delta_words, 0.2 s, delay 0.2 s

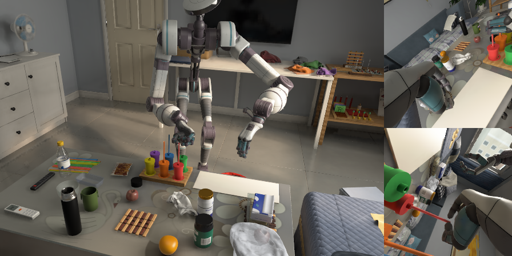R -48 728 1408, -44 13 -89, 89 -6 -45, 5, tips 24 40 134, 26 76 136, 9 54 93. L 297 747 1366, 0 100 0, 60 0 80, 21, tips 21 -37 153, 30 -79 155, 6 -79 155. Camera 967, 1 41 91, 100 -3 0

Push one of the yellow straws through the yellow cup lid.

R right 2 up 7 away 12 close 1t500501500i500500500m500500500 L right 0 open 1t500500500i500500500m500500500
